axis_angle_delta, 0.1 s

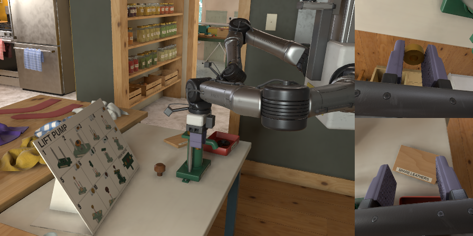R 494 -213 213, 75 -26 -62, -32 -95 0, 57. L 510 211 178, 0 0 -100, -33 -95 0, 27. Base. Camera 534 1226 617, 4 -94 -33, -100 -5 3

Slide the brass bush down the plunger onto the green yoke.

right position: 0.0 0.0 0.0
left position: 0.3 -4.4 3.3; rotation: -0.86 -0.50 -0.10 0.1; gripper: 0.0
base: 0.0 0.0 0.0
